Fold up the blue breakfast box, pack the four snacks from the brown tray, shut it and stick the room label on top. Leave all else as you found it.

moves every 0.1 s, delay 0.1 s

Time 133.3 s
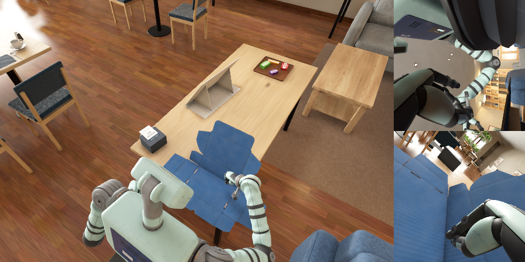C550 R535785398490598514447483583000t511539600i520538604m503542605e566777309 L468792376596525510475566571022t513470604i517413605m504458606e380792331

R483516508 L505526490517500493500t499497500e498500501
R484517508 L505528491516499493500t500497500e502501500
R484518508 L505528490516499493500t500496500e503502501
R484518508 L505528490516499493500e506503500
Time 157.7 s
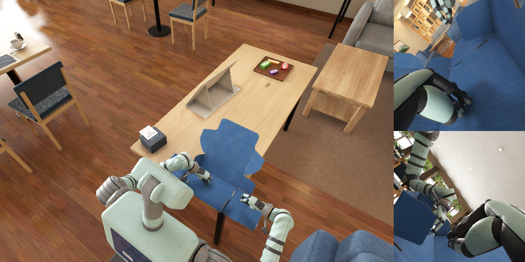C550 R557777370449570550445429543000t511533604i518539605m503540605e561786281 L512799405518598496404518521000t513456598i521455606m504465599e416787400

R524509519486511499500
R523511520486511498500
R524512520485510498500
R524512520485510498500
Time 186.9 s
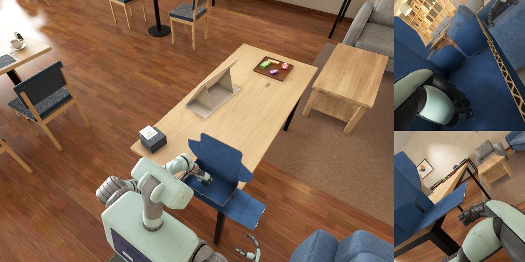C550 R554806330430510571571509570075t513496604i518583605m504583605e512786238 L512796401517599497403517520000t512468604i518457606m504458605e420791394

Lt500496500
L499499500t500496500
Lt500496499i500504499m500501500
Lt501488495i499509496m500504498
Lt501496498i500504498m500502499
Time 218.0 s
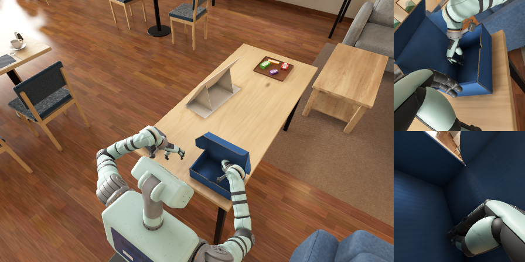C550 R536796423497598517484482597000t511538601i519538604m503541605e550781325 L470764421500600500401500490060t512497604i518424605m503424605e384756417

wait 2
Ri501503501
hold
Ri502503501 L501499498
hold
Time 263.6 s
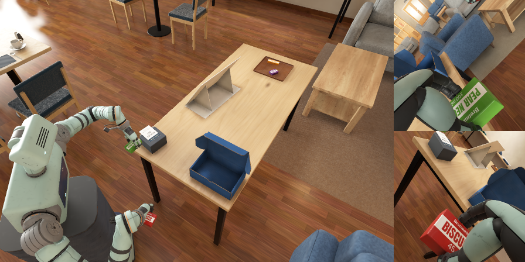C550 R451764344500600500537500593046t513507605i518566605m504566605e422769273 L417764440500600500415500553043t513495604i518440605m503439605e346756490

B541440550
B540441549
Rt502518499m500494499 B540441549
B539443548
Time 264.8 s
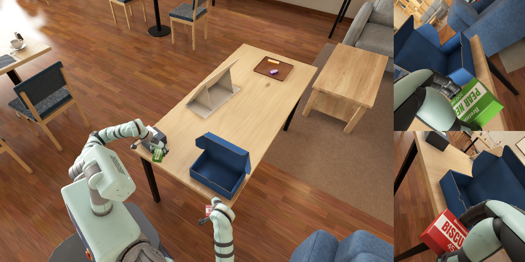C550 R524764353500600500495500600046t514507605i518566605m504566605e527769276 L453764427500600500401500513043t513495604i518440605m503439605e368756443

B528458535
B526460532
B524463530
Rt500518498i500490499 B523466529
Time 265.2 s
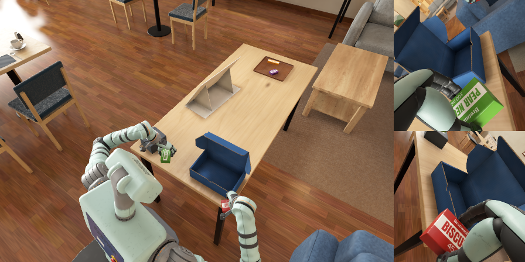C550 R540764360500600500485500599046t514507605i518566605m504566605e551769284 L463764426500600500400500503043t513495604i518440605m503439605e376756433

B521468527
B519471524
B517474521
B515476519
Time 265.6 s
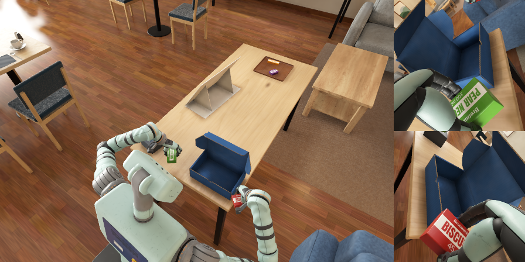C550 R552764366500600500478500597047t513507605i518566605m504566605e569769291 L470764427500600500400500495043t513495604i518440605m503439605e383756427

B513479517
B511483515
B509486512
B507489509
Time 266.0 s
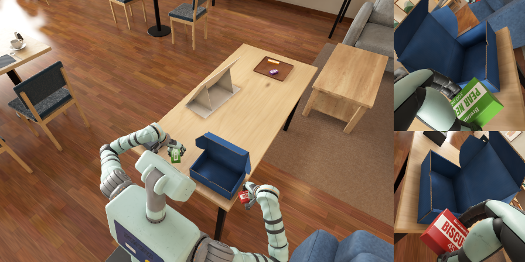C550 R559764370500600500473500596047t513507605i518566605m504566605e579769296 L474764427500600500400500490043t513495604i518440605m503439605e387756423

B505492506
B503495504
hold
hold
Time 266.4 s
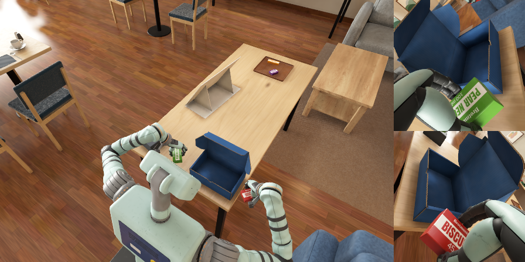C550 R561764371500600500472500596047t513507605i518566605m504566605e582769298 L475764427500600500401500489043t513495604i518440605m503439605e388756422

R497498501500501500500
R493501510500507500500
R488505519500514500500
R485505524501517500500e495503524
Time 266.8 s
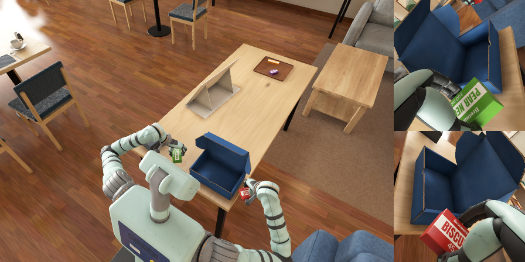C550 R558765376500600499483501598047t513507605i518566605m504566605e582769301 L475764427500600500401500489043t513495604i518440605m503439605e388756422

R484505524501518500500e493503527
R484505523500518500500e493501527
R484504523501517500500 Li499512497m501506498
R484504524501517499500
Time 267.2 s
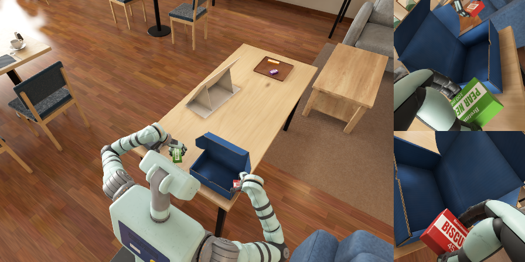C550 R551768387500600499509501600047t513507605i518566605m504566605e579768313 L474764427500600500401500489043t513495604i517440605m504439605e388756422

R485505524501518499500
R485505524501518500500e487499530
R484504523501517500500
R484504523501517500500
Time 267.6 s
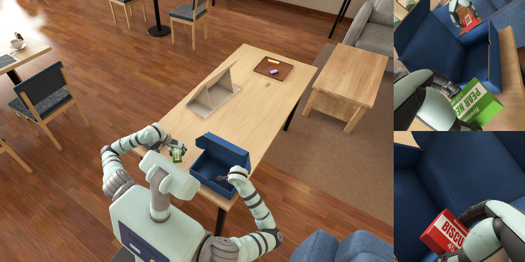C550 R544772400500600499539500592047t513507605i518566605m504566605e575767326 L474764427500600500401500489043t513495604i517440605m504439605e388756422

R485505523501517500500
R487510519501514500500
R490516513501511500500
R494525506501506500500
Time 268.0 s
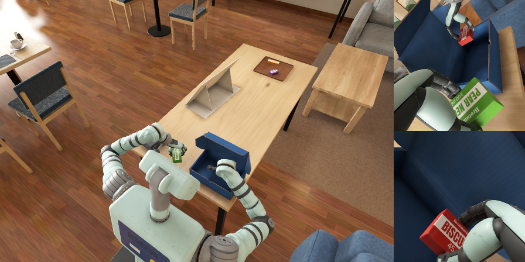C550 R539778408500600500556500583047t513507605i518566605m504566605e568767336 L474764427500600500401500489043t513495604i517440605m504439605e388756422

R498532501
R500535499
R501535498
R500527498
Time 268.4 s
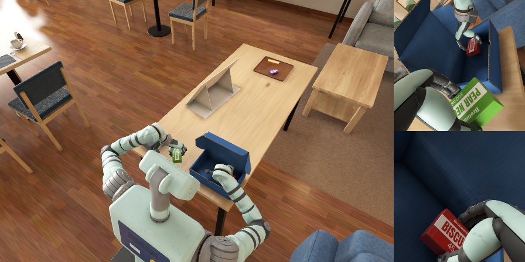C550 R539793408500600500556500583047t513507605i518566605m504566605e566773331 L474764427500600500401500489043t513495604i517440605m504439605e388756422

R500517498t501513499i499492499m499495499
R500508498t500505500i500497500m500498500
Rt500499500i500501500m500501500
Rt500499500i500501500
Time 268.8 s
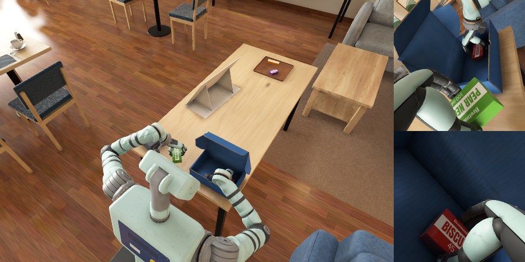C550 R539798408500600500556500583050t513505605i518567605m504568605e566775329 L474764427500600500401500489043t513495604i517440605m504439605e388756422

R500498499t500499500i500502500m500502500
Rt500498500i500502500m500503500
Rt500495500i500507500m500507500
Ri500508500m500507500
Rt500498500i500506500
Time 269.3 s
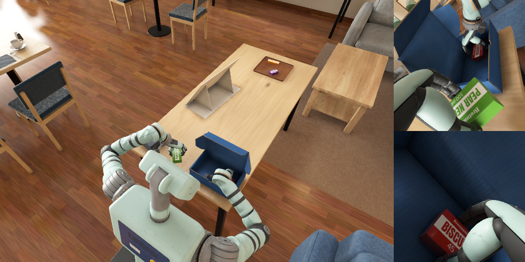C550 R539798408500600500556500583060t513501605i518574606m504574605e566775329 L474764427500600500401500489043t513495604i517440605m504439605e388756422

Rt500501500
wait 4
R501498497
hold
hold
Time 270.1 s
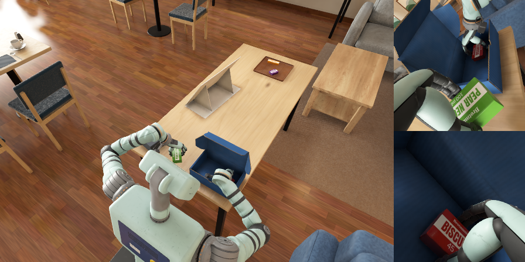C550 R539798408500600500556500583062t513502605i518576606m504576605e566775328 L474764427500600500401500489043t513495604i517440605m504439605e388756422

hold
R501481499 L513501498500492500500
R500463499 L527504497500484500500
R500458499 L532505496500482500500e531503512
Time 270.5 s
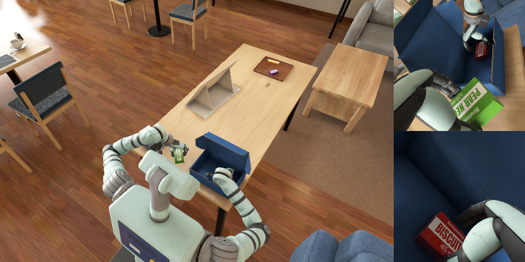C550 R539788408500600500556500583062t513502605i518576606m504576605e566773331 L482766427500600500404499474043t513495604i517440605m504439605e393755424

R501460498 L532505496500481500500e534504511
R505468491499495500500 L531505496501481499500e535502510
R509477483499490500500 L531505496501481499500e537502509
R513484478500486500500 L532505496500481500500
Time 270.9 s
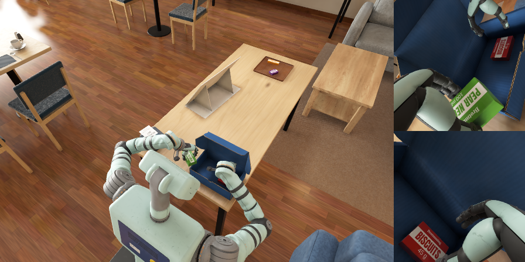C550 R542775403500600500547500588062t513502605i518576606m504576605e570768332 L496769426500600499415499447043t513495604i517440605m504439605e408756429

R515488475500484500500 L533505496500481500500
R515490474500483500500 L532505495501482499500t500482499i500511497
R515490474500483500500 L531505496501482499500
R515490475499483500500 L530506497500482499500
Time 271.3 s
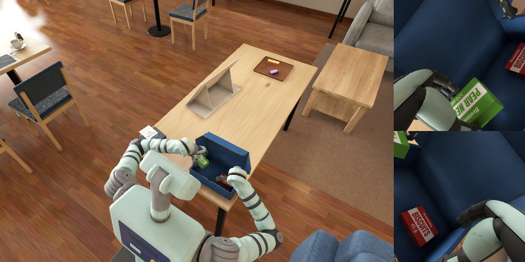C550 R549771392501600500523499597062t513502605i518576606m504576605e578768319 L510772424500600499433499426043t512495604i517440605m504439605e426755431

R514490475499483500500 L527509497500483500500
R515490475500483501500 L516521497501489500500
R515490474500483501500e505502472 L505533498
R514490475499483500500e504501475 L499538499
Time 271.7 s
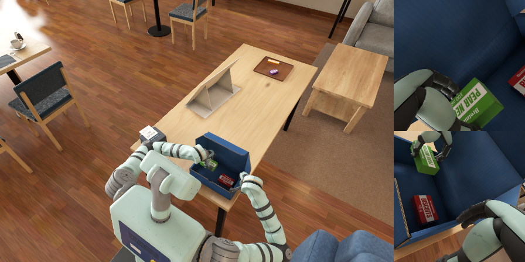C550 R555768382500600501500499600062t513502605i518576606m504576605e582767305 L516782424500600500444500417043t512495604i517440605m504439604e435759428

R513490476499484499500e504498477 L498537500
R514491475499484500500e504497477 L499530499
R514491477500484500500 L499521499t501486500i500508499m500504499
R508494486500490500500 L499510499t500495500i500503499m500501499
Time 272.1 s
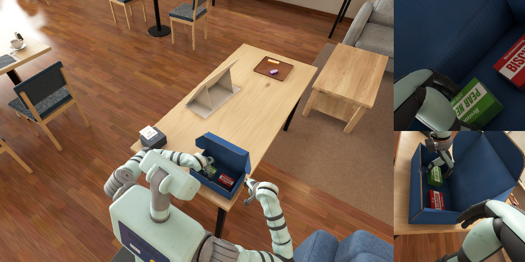C550 R562764370500600501473499596062t513502605i518576606m504576605e583766295 L516797424500600500444500417043t512496605i517440605m504439605e432766424

R502497495 Lt500501500i500499500m500499500
L499499500t500501500i500499500m500499500
Lt500502500i500498500m500498500
Lt500502500i500498500m500498500
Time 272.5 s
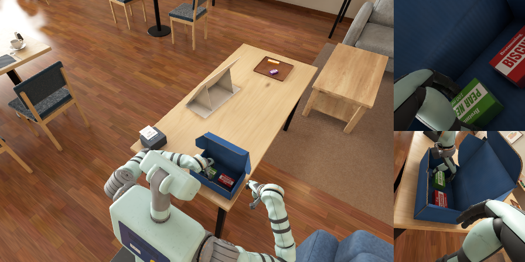C550 R562764370500600500472500596062t513502605i518576606m504576605e584766294 L516797424500600500443500418047t512498604i518438605m504438605e431766424

Lt500505500i500493500m500493500
Lt500503500i500489500m500490501
Lt501500500m500491501
Lt501497500i500494500
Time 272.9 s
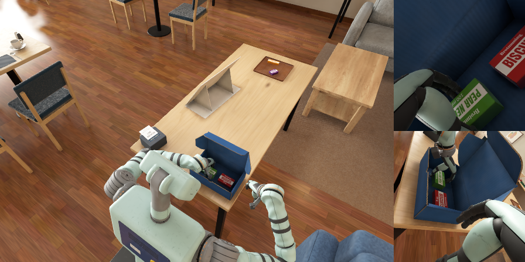C550 R562764370500600500472500596062t513502605i518576606m504576605e584766294 L516797424500600500443500418060t512501604i518428605m504428605e431766424

Lt500495500m499498500
Lt500496500
Lt500497500
Lm500499500
Lt500498500
Lt500498500
Lt500498500
R499499500 Lt500498500
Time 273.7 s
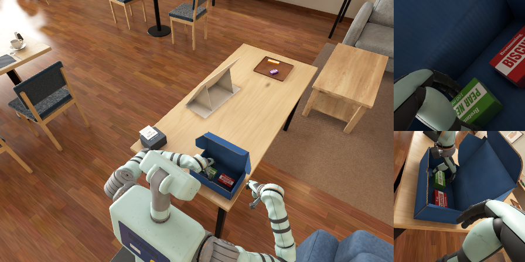C550 R562764370500600500472500596062t513502605i518576606m504576605e584766294 L516797424500600500443500418058t513496604i518426605m503426605e431766424

R498499500 Lt500498500
hold
hold
hold
L499479499
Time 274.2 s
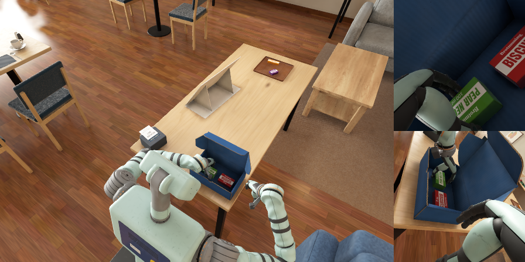C550 R562764370500600500472500596062t513502605i518576606m504576605e584766294 L516797424500600500443500418057t513495604i518426605m503426605e431766424

L499460499
L499454500
L497456500500501500500t500501500
L486468500500508500500
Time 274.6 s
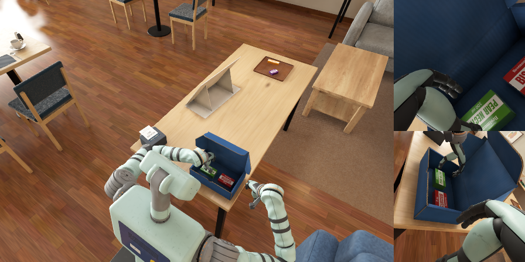C550 R562764370500600500472500596062t513502605i518576606m504576605e584766294 L516779424500600500443500418056t513495604i518426605m503426605e435758428

L474482502500515500500
R498498500 L469489502500518500500
L469490502500519500500e462501500
L469490502499519501500e463501498
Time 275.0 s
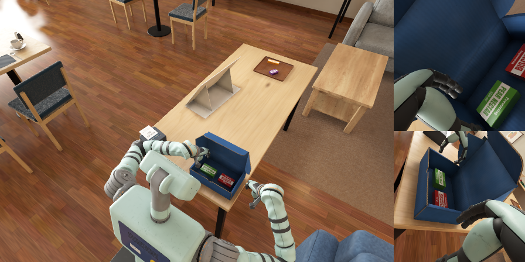C550 R562764370500600500472500596062t513502605i518576606m504576605e584766294 L502772425501600500421501438057t513495604i518426605m503426605e419757430

L470489502499518501500
L470489502500518500500
L469490502500519500500
L469490502500519500500
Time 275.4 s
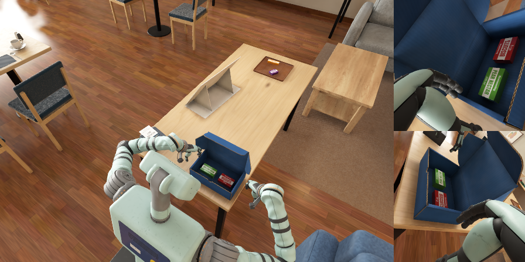C550 R562764370500600500472500596062t513502605i518576606m504576605e584766294 L491768426501600500409501459057t513495604i518426605m503426605e402755428

L470489503500518500500e469497491
L470489503500518501500e472497490
L472491502500517501500
L483494500499511500500
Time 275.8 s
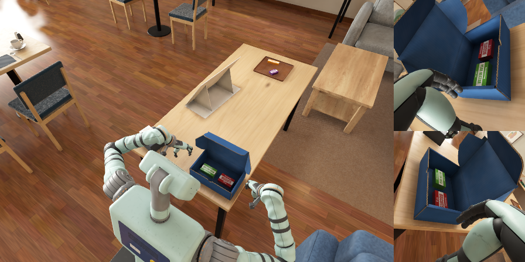C550 R562764370500600500472500596062t513502605i518576606m504576605e584766294 L477764427501600501401501488057t513495604i518426605m503426605e389753424

L494498500
L499499500
hold
hold
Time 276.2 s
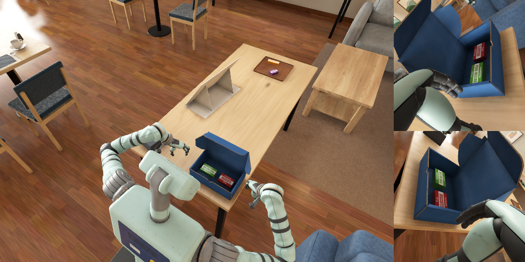C550 R562764370500600500472500596062t513502605i518576606m504576605e584766294 L476764427501600500401501489057t513495604i518426605m503426605e388753423

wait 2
B498503497
B496507494
B493510490
B491513487
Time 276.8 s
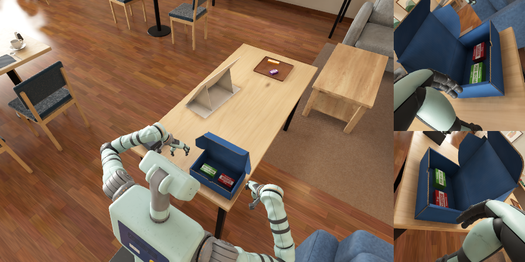C550 R560764369500600500474500597062t513502605i518576606m504576605e580766292 L476764427500600500400500491057t513495604i518426605m503426605e386753424

B489517484
B487521481
B484524478
B483527475
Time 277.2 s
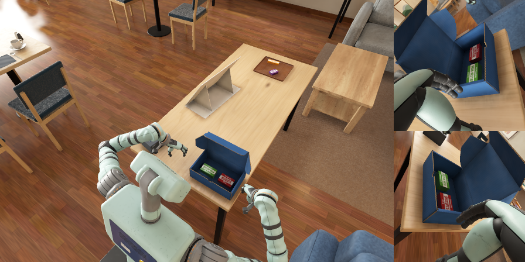C550 R552764363500600500479500598062t513502605i518576606m504576605e568766285 L472764426500600500400500497057t513495604i518426605m503426605e383753429

B481531472
B479534469
B477536466
B475539464
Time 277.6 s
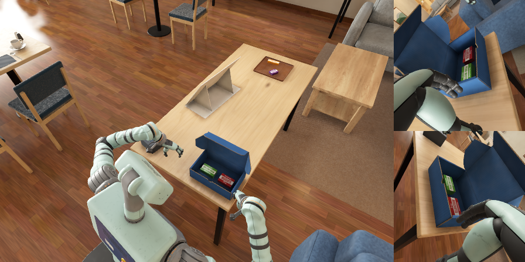C550 R541764355500600500488500599062t513502605i518576606m504576605e548766275 L466764425500600500400500505057t513495604i518426605m503426605e377753436

B474542462
B473545459
B471547456
B469550454
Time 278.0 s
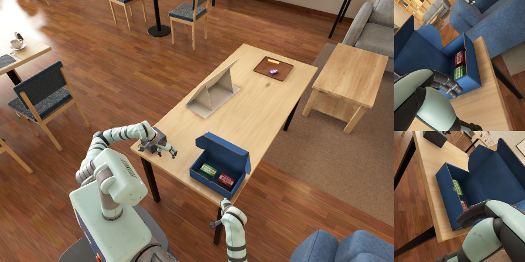C550 R524764346500600500500500600062t513502605i518576606m504576605e520766265 L458764425500600500401500517057t513495604i518426605m503426605e370753447

B469552453
B468553451
B466555449
B465557448
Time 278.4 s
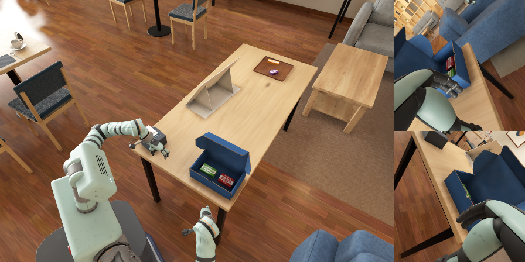C550 R501764338500600500515500599062t513502605i518576606m504576605e484766259 L448764425500600499405500532057t513495604i518426605m503426605e365753461

B465559447
B464560445
B464561444
B463562444
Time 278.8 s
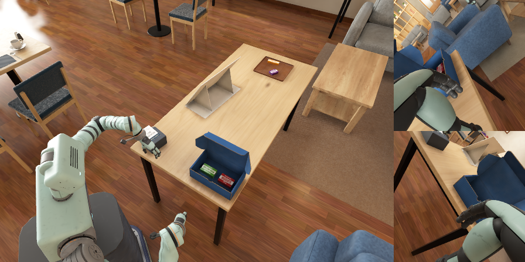C550 R471764332500600500533500594062t513502605i518576606m504576605e444766258 L435764428500600499413500549057t513495604i518426605m503426605e361753477

B462563443
B463563442
B463563442
B462563442
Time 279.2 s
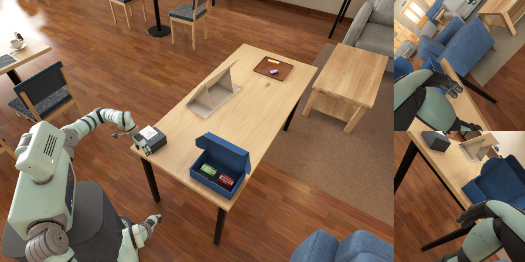C550 R442764333500600500550500587062t513502605i518576606m504576605e402766264 L424764434500600499423500564057t513495604i518426605m503426605e360753495

B462563443
B463563443
B463562443
B463561444
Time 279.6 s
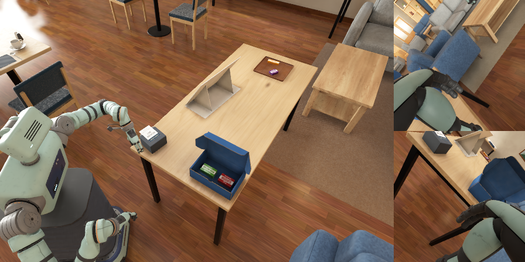C550 R414764338500600500564500576062t513502605i518576606m504576605e362766277 L414764441500600499436500577057t513495604i518426605m503426605e362753512

B464560445
B465559446
B465558448
B466556449
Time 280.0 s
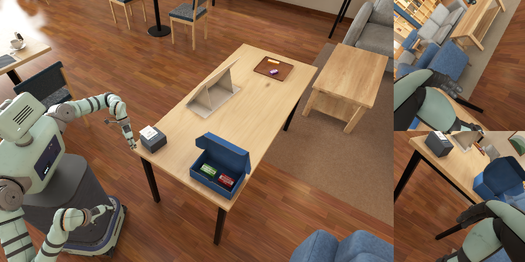C550 R392764346500600500575500566062t513502605i518576606m504576605e328766297 L407764448500600499448500585057t513495604i518426605m503426605e366753528

B467554450
B468553452
B470551454
B471548456
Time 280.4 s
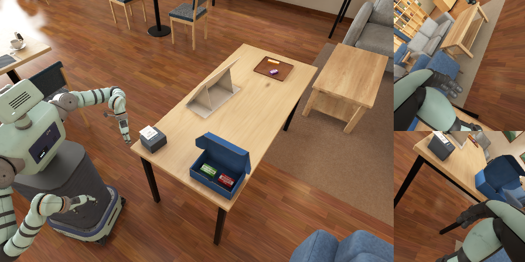C550 R368764360500600500585500552062t513502605i518576606m504576605e300766318 L400764457500600499463501593057t513495604i518426605m503426605e373753541

B472545458
B474543460
B475540463
B476537466
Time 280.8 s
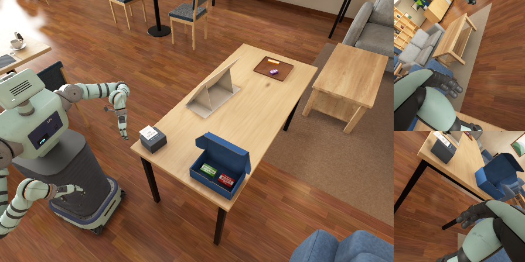C550 R352764372500600500591500541062t513502605i518576606m504576605e279766339 L396764465500600499475501597057t513495604i518426605m503426605e379753552

B479534469
B481531471
B482528474
B484525477
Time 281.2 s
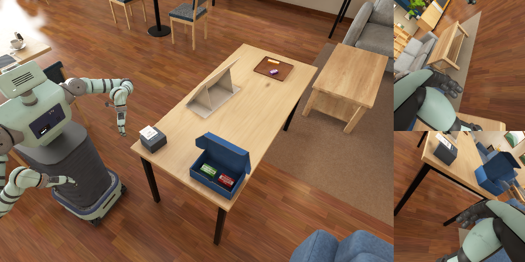C550 R343764381500600500594500534062t513502605i518576606m504576605e266766356 L394764470500600499483501599057t513495604i518426605m503426605e385753559

B487521480
B489518483
B490515487
B492511490
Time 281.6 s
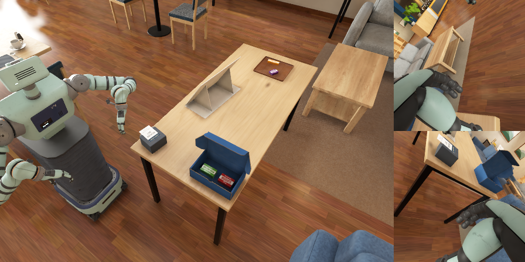C550 R336764388500600500596500528062t513502605i518576606m504576605e259766367 L393764474500600499489501599057t513495604i518426605m503426605e389753562

B495507493
B498504496
hold
hold
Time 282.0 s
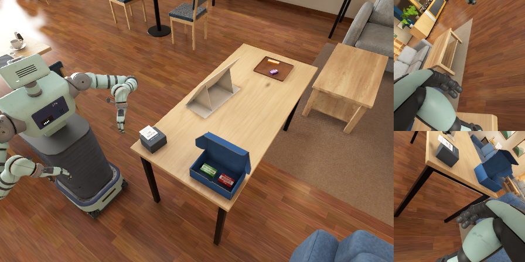C550 R334764391500600500596500526062t513502605i518576606m504576605e258766370 L393764475500600499491501600057t513495604i518426605m503426605e390753563

hold
hold
hold
hold
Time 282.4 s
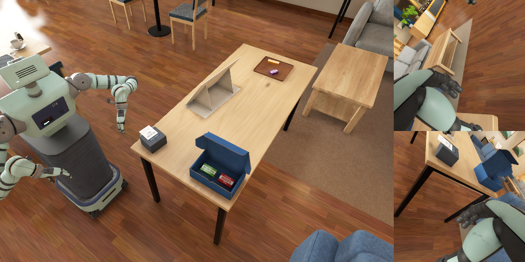C550 R334764390500600500596500526062t513502605i518576606m504576605e258766370 L393764475500600499491501600057t513495604i518426605m503426605e390753563

hold
hold
B500502500
B499505499
B499508499
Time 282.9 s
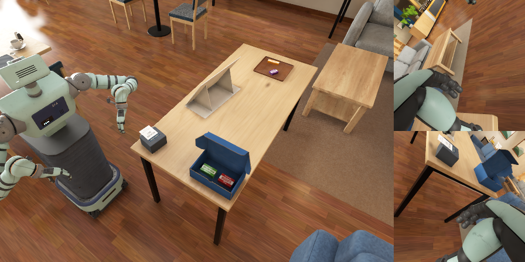C550 R334764391500600500596500526062t513502605i518576606m504576605e258766371 L393764475500600500491500600057t513495604i518426605m503426605e390753564

B498511498
B498515498
B498518497
B497521496
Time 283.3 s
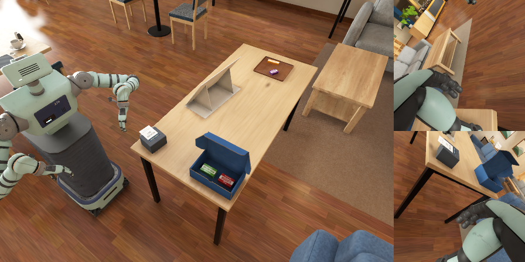C550 R336764395500600500597500526062t513502605i518576606m504576605e260766376 L395764479500600500491500600057t513495604i518426605m503426605e394753569

B496525496
B496529496
B496531496
B495534495
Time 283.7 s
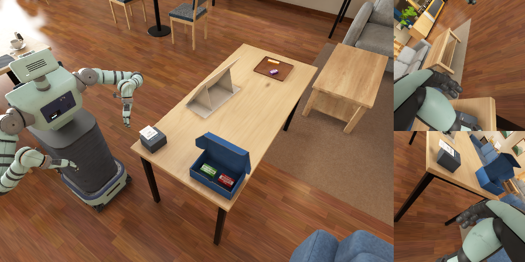C550 R341764407500600500597500524062t513502605i518576606m504576605e264766388 L401764490500600500493500600057t513495604i518426605m503426605e400753579

B494538494
B494541494
B494543493
B494546493
